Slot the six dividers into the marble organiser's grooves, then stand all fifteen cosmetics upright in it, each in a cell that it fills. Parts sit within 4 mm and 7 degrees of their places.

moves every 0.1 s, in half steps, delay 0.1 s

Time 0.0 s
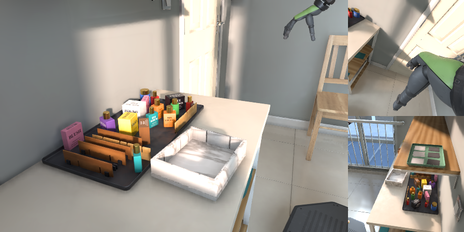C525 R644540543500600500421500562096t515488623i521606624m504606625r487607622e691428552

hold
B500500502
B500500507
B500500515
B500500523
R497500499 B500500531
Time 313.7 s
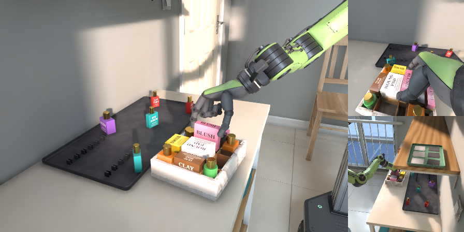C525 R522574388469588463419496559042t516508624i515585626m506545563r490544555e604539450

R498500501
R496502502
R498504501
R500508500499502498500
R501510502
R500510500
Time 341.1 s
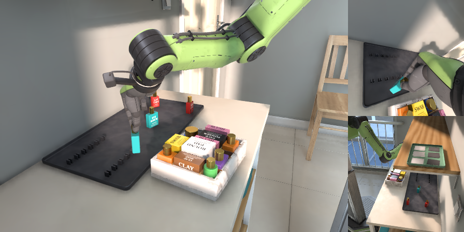C525 R477566383498600507458493590003t515535624i515561625m507544564r490542557e545522406

R505454496504492505500m500501498r500501499
R504462494503482507500
R505482491501476506500
R505496487501470502500
R506500480501468497500
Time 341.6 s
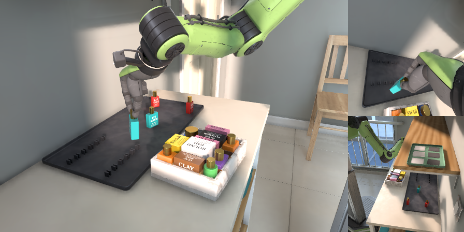C525 R478559382493599509444489582003t515535624i515561625m507545562r490543556e546519411

R508496474501468497500
R510492469501468497500
R512492468501468497500
R514498472501468497500
R520506476501468497500
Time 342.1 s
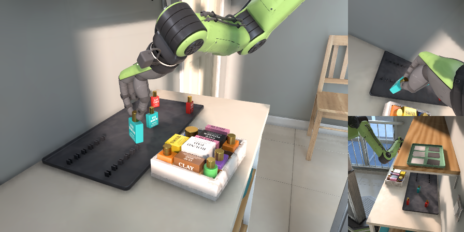C525 R480557374493599508422489562003t515535624i515561625m507545562r490543556e549519414

R522512481501474497500
R521514488502480495500
R513510494501488497500
R505504498
hold
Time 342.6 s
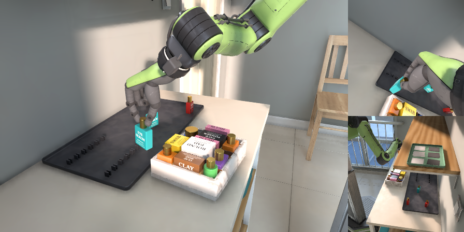C525 R484560372494599508413490549003t515535624i515561625m507545562r490543556e552519417

hold
R500494489500490500500
R499488478501480502500
R508492474501472502500
R520502476502468499500
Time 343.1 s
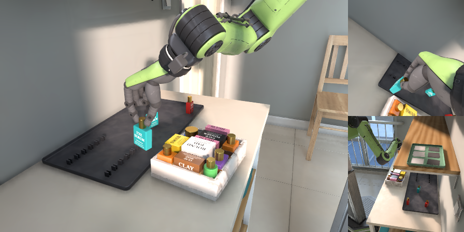C525 R485558368492599507408490538003t515535624i515561625m507545562r490543556e553519418

R528506474502464499500
R528506474500464500500
R524504476500470500500
R521504482500478500500
R512504488500488500500
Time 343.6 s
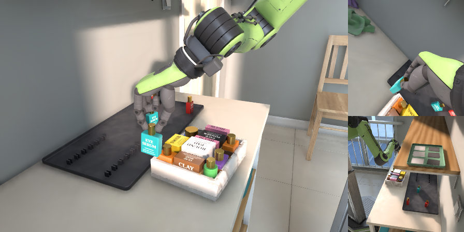C525 R491560363490599506401489512003t515535624i515561625m507545562r490543556e557517422

R505502496
hold
R502500499500500500500
hold
hold
hold
R502500499
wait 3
B497500495
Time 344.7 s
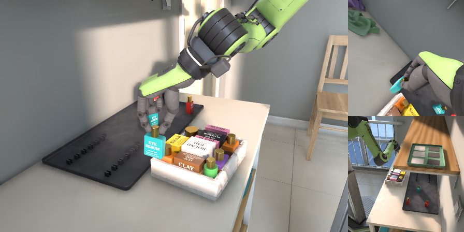C525 R492560362490599506401489510003t515535624i515561625m507545562r490543556e558517422

R500500500 B487500481
B474501462
R506498508 B465502448
Rt500510497i502489497 B464502445
B469501454
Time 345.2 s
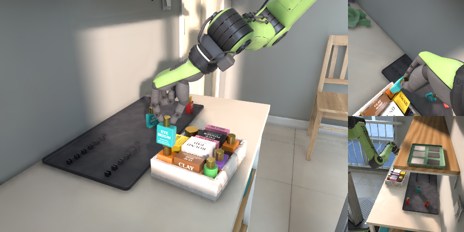C525 R503560384491599507403489521003t515535624i515561625m507545562r490543556e579517439

B480501471
R493500490
R491502491
hold
R500500500
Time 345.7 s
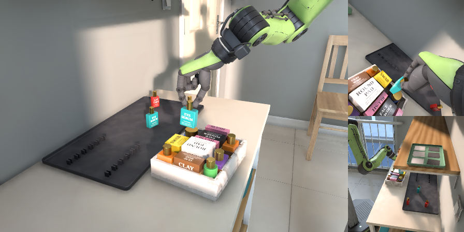C525 R511560397491599508404489527003t515535624i516561625m507545562r490543556e587517444

hold
hold
hold
hold
R496512500497502499500
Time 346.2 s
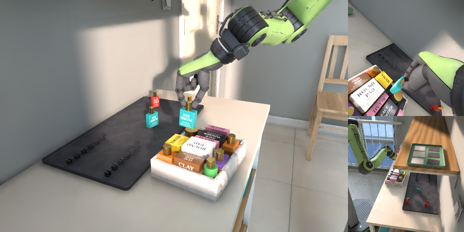C525 R511560396491599508404489527003t515535624i516561625m507545562r490543556e587517444

R494524501495506498500
R494534501495504498500
R496536500497500497500
R496532502498500496500
R499524503
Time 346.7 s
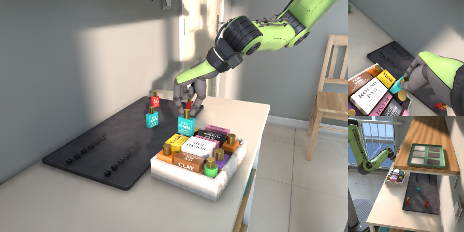C525 R510567397494600505405493529003t515535624i516561625m507545562r490543556e589521441

R498518501497500499500
R500514500
R500512500
R500510500
R500510500499500498500
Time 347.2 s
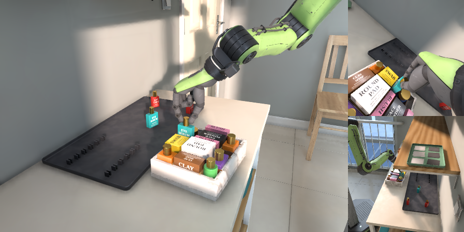C525 R510572397495600503405494530003t515535624i516561625m507545562r490543556e590522440

R500510500
hold
hold
hold
Rt502510497
hold
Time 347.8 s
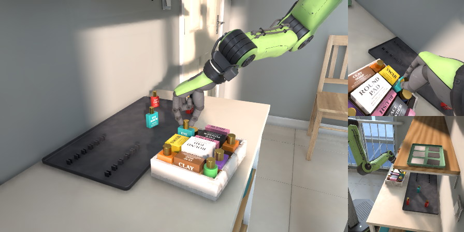C525 R510573397496600503405495530003t515535624i516561625m507545562r490543556e590522439

R498498501
hold
hold
hold
R500510500500496500500
R501522502500494500500
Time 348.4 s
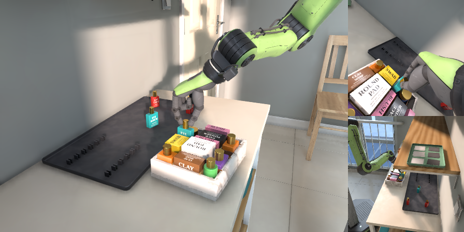C525 R509573397495600503405495529003t516535624i516561625m507545562r490543556e590522439

R501528502497496499500
R501526502
R500522500499500498500
R500518500499500498500
R499514498
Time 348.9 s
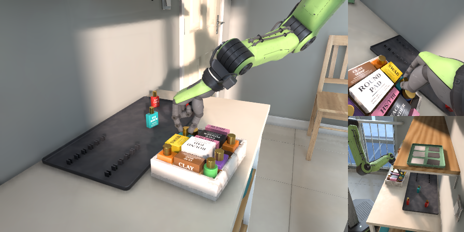C525 R509580398497600501404497527003t516535624i516561625m507545562r490543556e592524438

R500510500
hold
R500500500500500500500
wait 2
Rt500505498i500494498
R500498500t499500500i500499500
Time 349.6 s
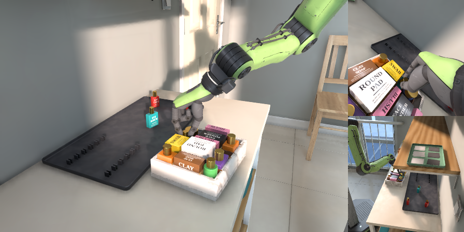C525 R509581398497600501404497527003t516535624i516561625m507545562r490543556e592524437

R500496500t500499500i500502500
R500496500t500498500i500503500
R500494500
R500492500501500502500
R500486500t500498500m500499502r500499502
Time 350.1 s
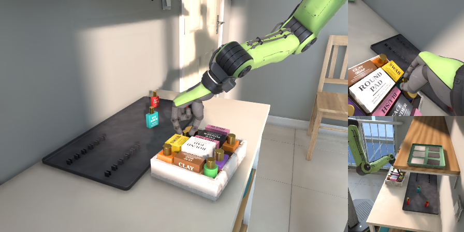C525 R509580398497600501404496527008t515532624i515564625m507545562r490543556e592524438

R500480500503500501500t500498500i500499500m500499506r500498505
R502470499503500503500m499499508r500498506
R500462500502502504500m499500507r500499506
R490458507502510505500m500500505r500499505
R477460517504516505500t500495500i500504500
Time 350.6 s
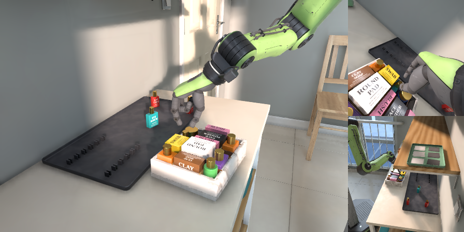C525 R509572398494600503405493530008t515530624i516564625m506543571r490540564e590521441

R461476526503526503500i500505500m500500502r500500502
R452494534501534502500m500500502
R450504540500538500500t500498500i499502500
R451504543500538500500
R455506546498536501500
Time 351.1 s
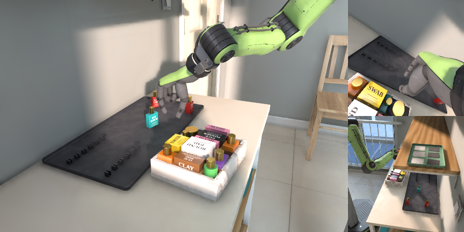C525 R497570407494600506417492556016t515525624i515569625m507543574r490540566e580522436

R459506546498536501500
R462508547500538500500
R463508549498538501500
R465508550500538500500
R468506551500536500500
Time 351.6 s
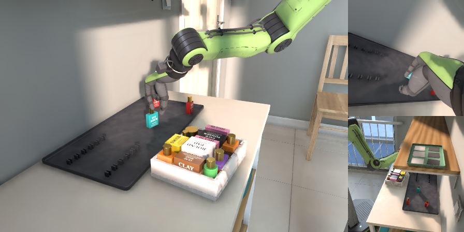C525 R487572419496600506441493580016t515525624i515569625m507543574r490540566e571522430

R472502550500536500500
R474500551500536500500
R479498551500538500500
R482496549500538500500
R486496548500536500500
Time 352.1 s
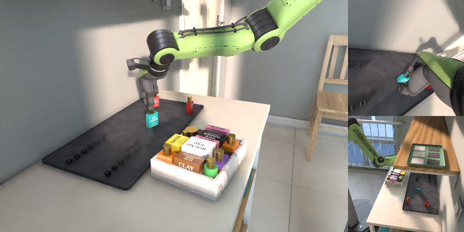C525 R480573432499600506471494595016t515525624i515569625m507543574r490540566e560519425

R492498545500536500500
R497502543500538500500
R503504540500538500500
R508508538500536500500
R514512536500536500500
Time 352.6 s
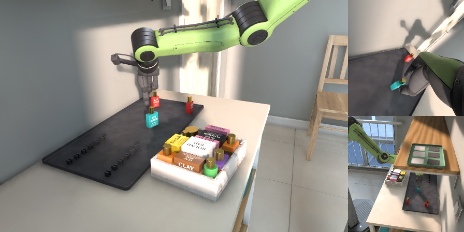C525 R480574443501600505504495600016t515525624i515569625m507543574r490540566e552514421

R515514528500532500500
R515510520500524500500
R509506511500512500500
hold
R502498499500500500500
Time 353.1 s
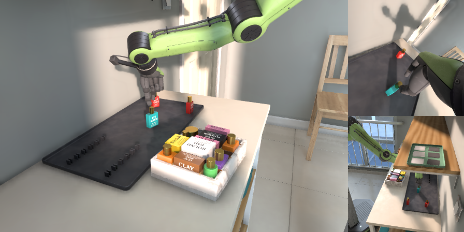C525 R482577448502600504522495598016t515525624i515569625m507543574r490540566e548512419

R502498499
R500502500
R500514500498500501500
R499524498496500502500
R501526497496500502500
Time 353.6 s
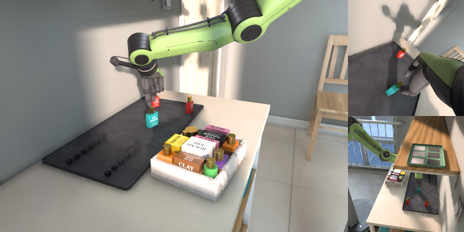C525 R482579448502600503522497598016t515525624i515569625m507543574r490540566e548513418

R499522498t500505500i500496500
R499518498498498501500i500495500
R500512500498498501500t500505500i500495500
R500506500t500504500i501494500
Rt500504500i501495500
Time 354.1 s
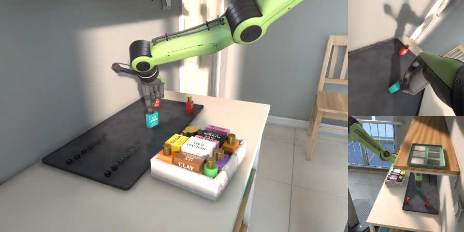C525 R482583447501600501521499598007t515531624i515563626m507543574r490540566e548513416

Rt500504500i501494500
R500500500t500500499i500498500
Rt500504498i500494498m500500499r500500499
Rt501509497i501491496m500500497r500500497
Rt501512497i502489496
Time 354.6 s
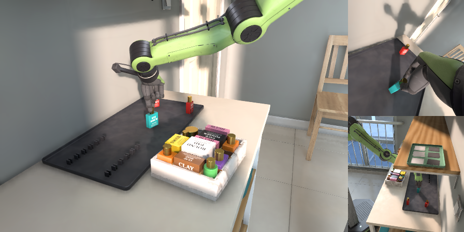C525 R482583447501600501521499598004t515532624i516559625m507544573r490540565e548513416

Ri502490497m500500497r500500497
R500498500m500500497r500500497
R500490500m500500497
R499482498502500499500m500500497r500500497
R499472498504500498500
